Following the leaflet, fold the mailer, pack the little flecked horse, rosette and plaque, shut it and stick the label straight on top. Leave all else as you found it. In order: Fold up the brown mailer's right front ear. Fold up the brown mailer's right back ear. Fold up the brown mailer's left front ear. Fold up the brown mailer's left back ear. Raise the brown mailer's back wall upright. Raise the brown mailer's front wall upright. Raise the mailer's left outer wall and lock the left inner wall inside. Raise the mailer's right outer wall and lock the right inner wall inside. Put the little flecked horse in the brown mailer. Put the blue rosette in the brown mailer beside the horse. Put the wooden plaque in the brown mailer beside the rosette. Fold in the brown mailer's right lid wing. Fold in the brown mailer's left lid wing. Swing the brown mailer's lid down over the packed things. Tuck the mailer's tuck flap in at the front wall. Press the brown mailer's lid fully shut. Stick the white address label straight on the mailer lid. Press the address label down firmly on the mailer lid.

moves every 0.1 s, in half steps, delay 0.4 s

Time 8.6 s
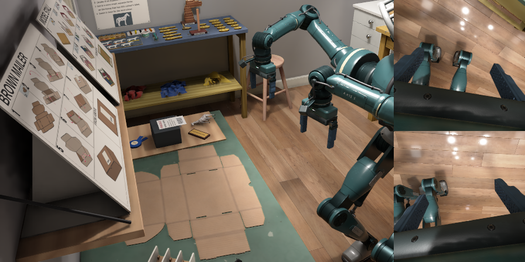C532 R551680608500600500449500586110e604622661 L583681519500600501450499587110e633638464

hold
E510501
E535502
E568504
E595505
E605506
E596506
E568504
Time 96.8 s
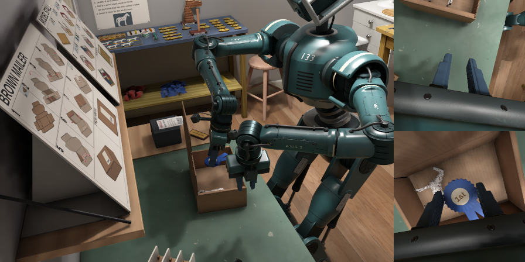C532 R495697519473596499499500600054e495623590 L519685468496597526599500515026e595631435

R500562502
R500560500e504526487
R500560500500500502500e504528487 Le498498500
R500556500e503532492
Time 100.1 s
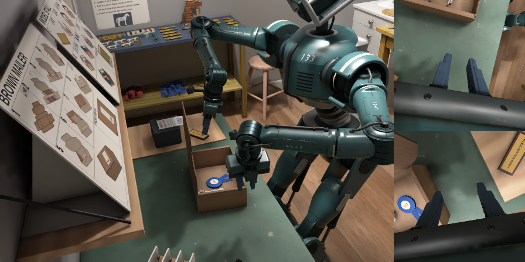C532 R489694570476597500509502600056e494619641 L520685468496597526599500515026e595631435

R480534582493548481500e541524570
R483532578495544483500e539520557
R490518549498528489500
R496504513
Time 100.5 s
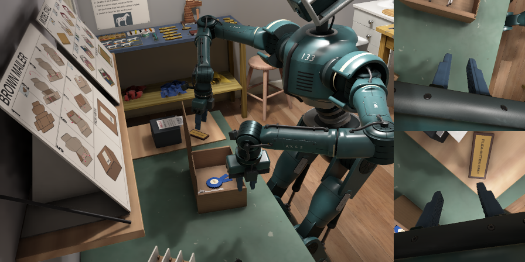C532 R486700586489599502540503592056e500622654 L519685468496597526599500515026e595631435

R498500500
hold
R500504500500500500500
R498522500
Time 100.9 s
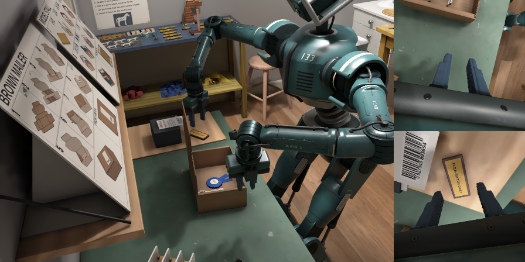C532 R483705599500600500563500578056e507626666 L520685468496597526599500515026e595631435

R494540499
R496548499
R500550500
R500542500
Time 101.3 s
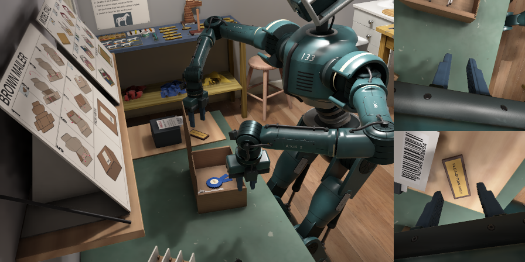C532 R482706599500600500563500578056e507627666 L520685468496597526599500515026e595631435

R500530500
R500516500
hold
hold
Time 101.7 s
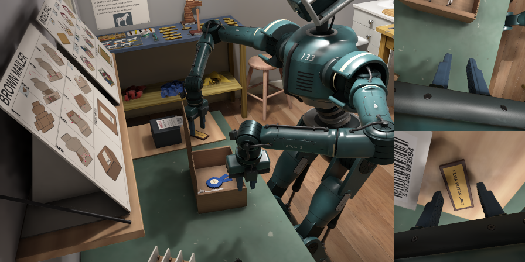C532 R482717599500600500563500578056e505630664 L520685468496597526599500515026e595631435

R500500500500500500481
hold
hold
hold
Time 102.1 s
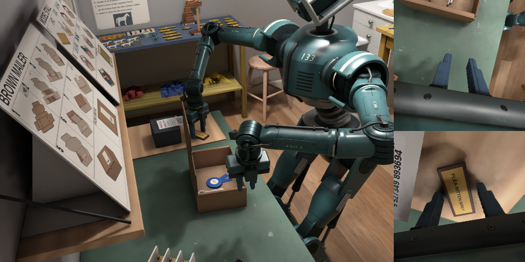C532 R482720599500600500563500578056e504632663 L519685468496597526599500515026e595631435

hold
hold
R500486500
R498468500
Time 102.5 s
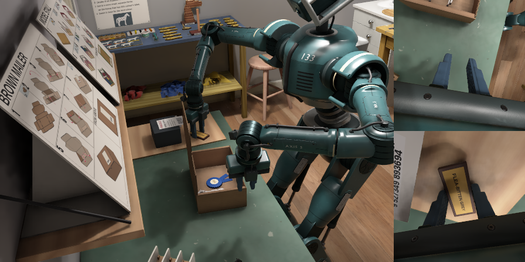C532 R482720599500600500563500578040e504632663 L520685468496597526599500515026e595631435

R498436500e512476514
R500410500500496500500e515466517
R503398496500484500500e517466519
R504402490500468500500e509468506
R509428459500458498500
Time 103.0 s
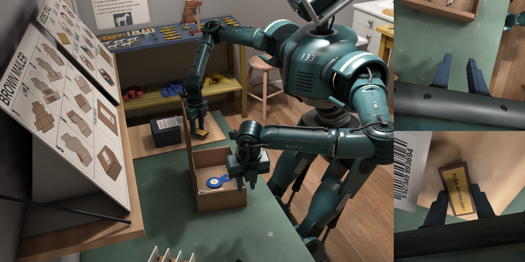C532 R482715599500600500563500578040e505631664 L519685468496597526599500515026e595631435

R519460424500454498500
R524482407502452500500
R525494401500452500500
R523500400500452500500
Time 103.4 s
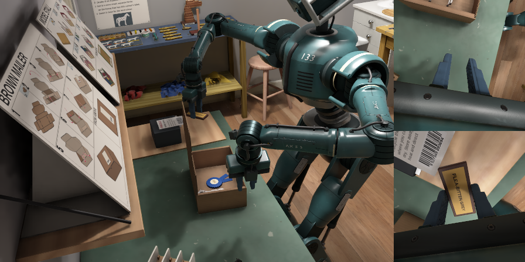C532 R482693597499600500549501587040e508623667 L520685468496597526599500515026e595631435

R521504400500454500500e463488406
R514508397498460500500e468496399
R503514399498470500500e476504403
R495518400500484500500
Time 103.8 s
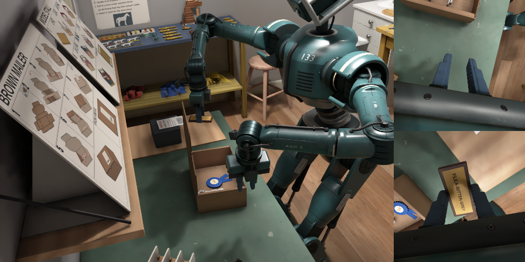C532 R488689577500600500514500599040e499619652 L520685468496597526599500515026e595631435

R491520399
R497522400
R503524409
R503516444498500502500
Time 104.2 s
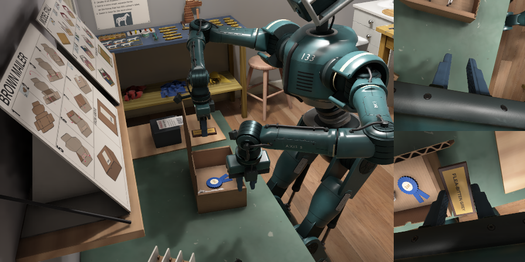C532 R490692554500600500486500599040e492618630 L520685468496597525599500515026e595631435

hold
R498500500
hold
R500504500
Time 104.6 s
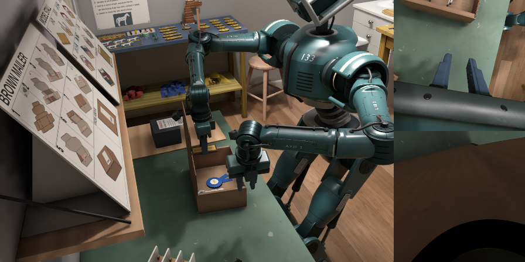C532 R490697533500600501485499599040e491624605 L520685468496597526599500515026e595631435

R500526502e500504500
R500550502
R498560500
R500562500
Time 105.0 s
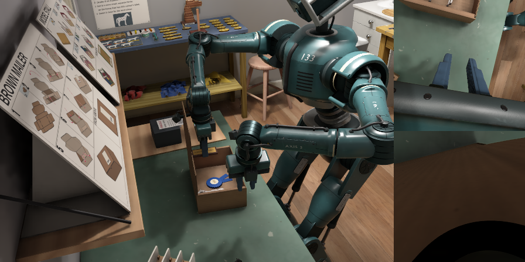C532 R490697532500600500485500599040e491624605 L519685468496597526599500515026e595631435

R500562500
R500558500
R500544502
R500530502
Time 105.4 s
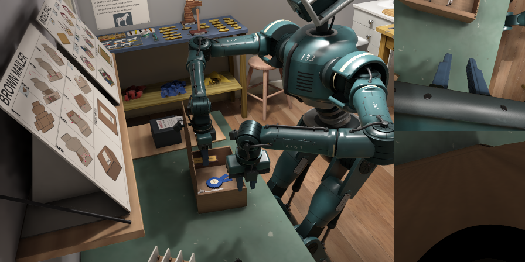C532 R489708533500600500485500599040e491628604 L519685468496597526599500515026e595631435

R500516500
R502508500500500500507
R500504500
Re500494498
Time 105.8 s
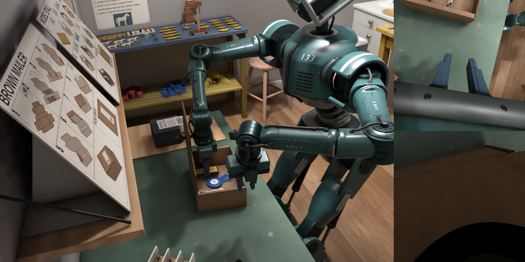C532 R489719533500600500485500599040e491635602 L519685468496597526599500515026e595631435

hold
R500498498
hold
hold
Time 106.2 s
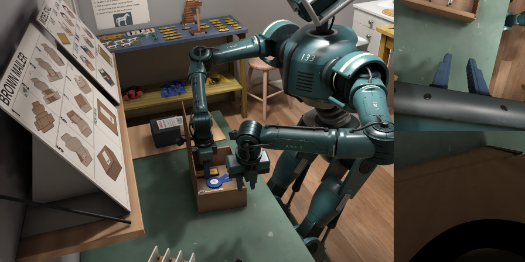C532 R489721533500600500486500599047e491636602 L519685468496597526599500515026e595631435

hold
R500486500
R500468502
R501442504
R503418505 L499500506
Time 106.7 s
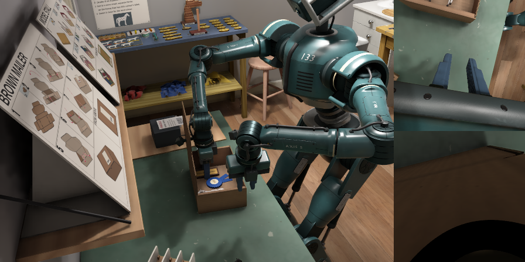C532 R489721533500600500486500599047e491636602 L519685468496597526599500515026e595631435

R503408507e499446520 L501504531
R504412511498498502460e500446522 L500510557
R504432533490484512460 L498512569
R507454556480470523460 L498510571
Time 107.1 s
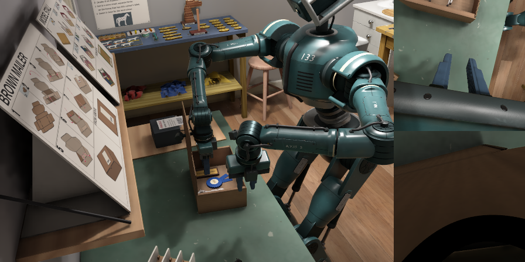C532 R490714533500600500485500599047e491632603 L519685468496597526599500515026e595631435

R509464566475464526463 L500510571
R509464566475462528500 L500510569
R503462565475460528500 L498512569e463498512
R495464566475460528500 L498516569e461496514
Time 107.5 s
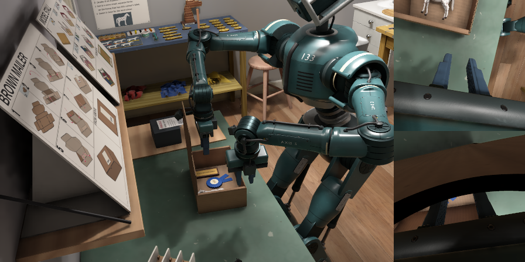C532 R491694539493600494477504597032e490619618 L519687481496597526599500515026e590632436

R483468564475462528500 L498528560e463508516
R472468560475464528500 L499542553
R457470551475464528500 L500554538
R445476539475462530500 L500562526500502500500
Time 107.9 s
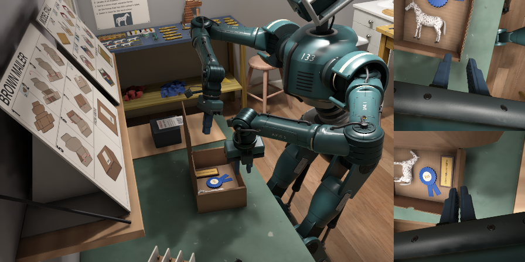C532 R491686553477592469447514584000e497618647 L519690496496597526599500515026e582632439

R435486515475462530500 L497566518
R430492494477462529500e514508513 L498564514500500500484
R436496483480466525500 L499540506
R447496479482472523500 L500512500
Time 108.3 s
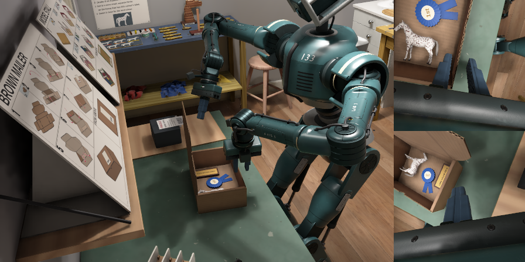C532 R485679565470580447426515565000e509623667 L519698506496597526599500515026e577636441

R457498477484478522500e484524487 L500500500500500500489
R476498461490486512500e474516473
R499502449
R506498465
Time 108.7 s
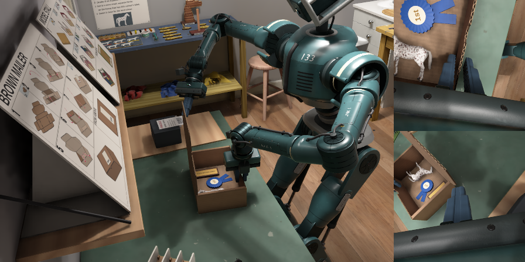C532 R471677565473562426408508539000e514626673 L519711509497597526599500514011e574642443

R504498489
hold
L500500500
R502500500
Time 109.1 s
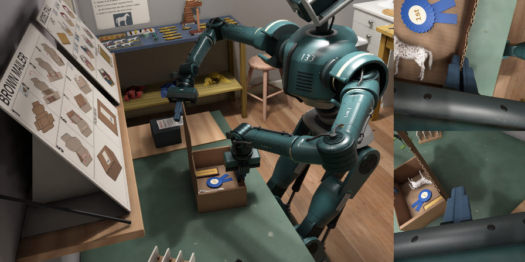C532 R466677557477553419404501528000e508629668 L519711509497597526599500514003e573642443

R513500504
R523500508500500500510
R526500504500500500509
R522500500500500500520
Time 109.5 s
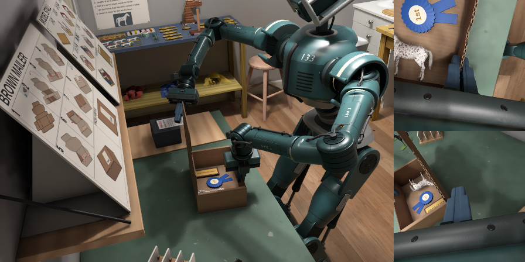C532 R466677555477554419404501529000e507628667 L519711509497597526599500514002e573642443

R519500495
R518500491500498500525
R516500487
R515500482498496500522
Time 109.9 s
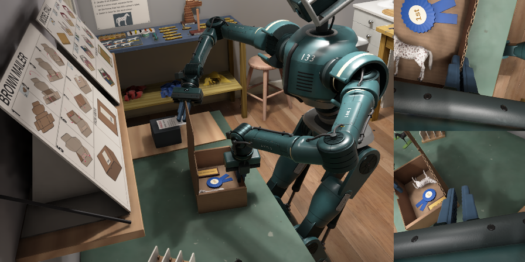C532 R471677556476554419404501529012e509628669 L519711509497597526599500514002e574642443

R512500476498490500500
R510500467500482500517
R505500458500478500500
R504500454500474500500
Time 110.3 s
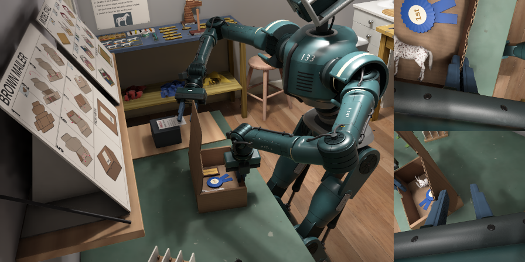C532 R474677554477553419404501527045e509628668 L519711509496597526599500515002e574642443

R506500452500472500496
R508500453498474500486
R507500457498476500500
R507500461500478500482e478518460
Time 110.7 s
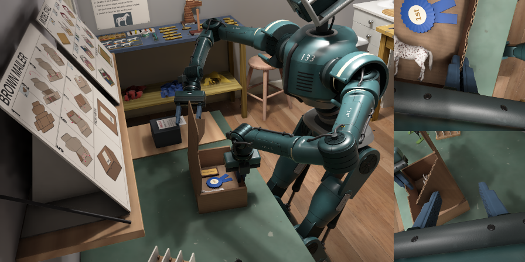C532 R476677547488554416401501514062e505628664 L519711509496596526599500515002e574642443

R504500466500482500500e482510464
R501500472500486500481e485506469
R497502481
R494500487498498500473
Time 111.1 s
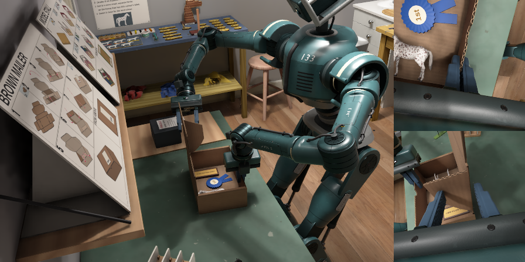C532 R478677537508553416400501492039e498635653 L519711509496597526599500516002e574642443

R493500493
R491500494
hold
hold
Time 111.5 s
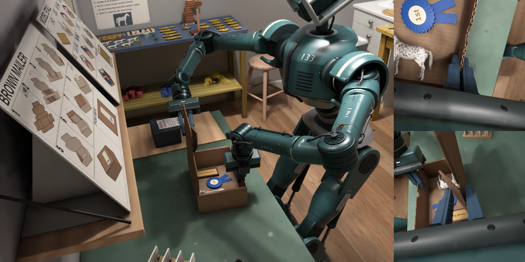C532 R477677533513553416401501485016e496636649 L519711509496597526599500516002e574642443

hold
R498500500 L500500502500502500516
R498500502 L500496502
L501474494
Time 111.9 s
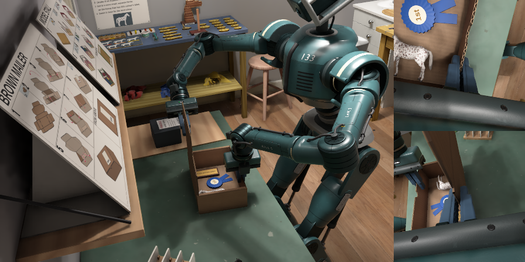C532 R476677532515553416401501483006e496637647 L519711509496597526599500515002e574642443

L501450484
L498444475499502504500
L495448469499504508500
L486456461500510514500e531478485
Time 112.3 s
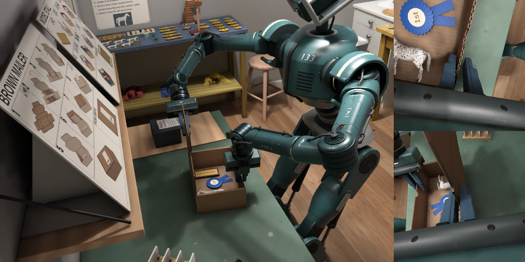C532 R476677532514552416401502485005e496637648 L519710509497596526599499514018e574642443

L476468453500516524500e537480484
L470478448499518528500e543494483
L468484448499518528482e543504485
L466484448499518528500e539504488
